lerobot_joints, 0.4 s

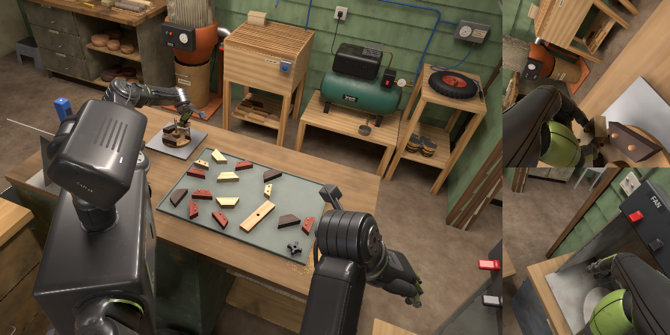R joints 114 46 -75 100 -98 98 -127, 490 -198 430, 0 0 -100, 100 0 0, 96, tips 15 -12 123, 21 106 124, 4 106 125, -13 107 122, -28 104 102. L joints 62 100 -97 63 69 -38 36, 194 843 72, -31 16 -94, -53 -85 3, 9, tips 15 -31 124, 15 -64 125, 7 -45 63, -10 -43 56, -22 -42 51. Torso joints 472. Base. Camera 185 -458 991, 18 72 -67, 98 -19 7
{"right_j1.pos": 114.2, "right_j2.pos": 45.9, "right_j3.pos": -74.6, "right_j4.pos": 100.1, "right_j5.pos": -97.6, "right_j6.pos": 97.5, "right_j7.pos": -127.5, "right_grip.pos": 100, "right_thumb_x.pos": 14.9, "right_thumb_y.pos": -12.0, "right_thumb_z.pos": 123.1, "right_index_x.pos": 21.1, "right_index_y.pos": 105.6, "right_index_z.pos": 124.2, "right_middle_x.pos": 3.9, "right_middle_y.pos": 106.3, "right_middle_z.pos": 125.3, "right_ring_x.pos": -12.5, "right_ring_y.pos": 106.7, "right_ring_z.pos": 121.6, "right_little_x.pos": -28.1, "right_little_y.pos": 104.4, "right_little_z.pos": 102.2, "left_j1.pos": 62.3, "left_j2.pos": 100.1, "left_j3.pos": -97.2, "left_j4.pos": 62.5, "left_j5.pos": 69.4, "left_j6.pos": -37.6, "left_j7.pos": 36.4, "left_grip.pos": 9, "left_thumb_x.pos": 15.2, "left_thumb_y.pos": -30.8, "left_thumb_z.pos": 123.9, "left_index_x.pos": 15.1, "left_index_y.pos": -64.3, "left_index_z.pos": 124.9, "left_middle_x.pos": 6.5, "left_middle_y.pos": -44.8, "left_middle_z.pos": 62.7, "left_ring_x.pos": -10.1, "left_ring_y.pos": -42.6, "left_ring_z.pos": 56.2, "left_little_x.pos": -21.9, "left_little_y.pos": -42.0, "left_little_z.pos": 51.2, "t1.pos": 472.4, "forward.pos": 0.0, "left.pos": 0.0, "turn_left.pos": 0.0}

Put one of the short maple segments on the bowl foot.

{"right_j1.pos": 114.2, "right_j2.pos": 45.9, "right_j3.pos": -74.6, "right_j4.pos": 100.1, "right_j5.pos": -97.6, "right_j6.pos": 97.5, "right_j7.pos": -127.5, "right_grip.pos": 100, "right_thumb_x.pos": 14.9, "right_thumb_y.pos": -12.0, "right_thumb_z.pos": 123.1, "right_index_x.pos": 21.1, "right_index_y.pos": 105.6, "right_index_z.pos": 124.3, "right_middle_x.pos": 3.9, "right_middle_y.pos": 106.3, "right_middle_z.pos": 125.3, "right_ring_x.pos": -12.6, "right_ring_y.pos": 106.7, "right_ring_z.pos": 121.6, "right_little_x.pos": -28.2, "right_little_y.pos": 104.3, "right_little_z.pos": 102.2, "left_j1.pos": 61.4, "left_j2.pos": 100.2, "left_j3.pos": -98.8, "left_j4.pos": 63.7, "left_j5.pos": 68.4, "left_j6.pos": -35.6, "left_j7.pos": 38.8, "left_grip.pos": 0, "left_thumb_x.pos": 17.0, "left_thumb_y.pos": -46.7, "left_thumb_z.pos": 118.9, "left_index_x.pos": 17.4, "left_index_y.pos": -48.5, "left_index_z.pos": 120.0, "left_middle_x.pos": 6.5, "left_middle_y.pos": -44.8, "left_middle_z.pos": 62.7, "left_ring_x.pos": -10.5, "left_ring_y.pos": -42.0, "left_ring_z.pos": 56.7, "left_little_x.pos": -21.5, "left_little_y.pos": -42.0, "left_little_z.pos": 51.3, "t1.pos": 472.4, "forward.pos": 0.0, "left.pos": 0.0, "turn_left.pos": 0.0}
